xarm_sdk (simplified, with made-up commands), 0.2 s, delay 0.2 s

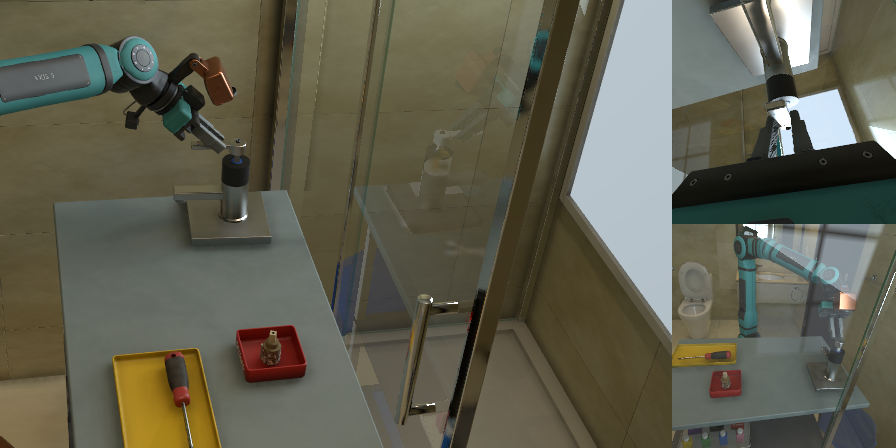R 567 414 1034, 71 12 -70, -17 99 0, 19. Base. Camera 644 -1308 2104, 7 81 -58, 99 -2 11
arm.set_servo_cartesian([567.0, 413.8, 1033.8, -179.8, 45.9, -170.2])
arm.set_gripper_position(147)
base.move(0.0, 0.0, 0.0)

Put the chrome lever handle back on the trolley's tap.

arm.set_servo_cartesian([566.3, 413.6, 1023.7, -179.8, 45.9, -170.5])
arm.set_gripper_position(1)
base.move(-0.2, -0.1, 0.0)
